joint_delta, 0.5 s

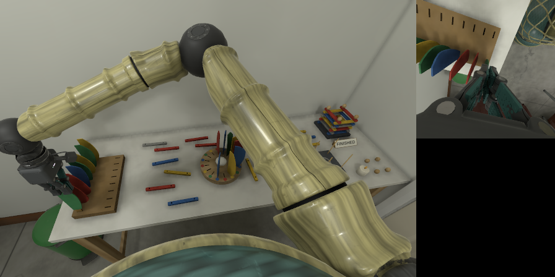R joints 104 -6 75 95 -76 -68 13, 537 351 179, -3 8 -100, -99 10 4, 2. Torso joints 661. Base. Camera 127 -21 729, 66 -18 -73, -26 -97 0

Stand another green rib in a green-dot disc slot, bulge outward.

R562558556535557448511498
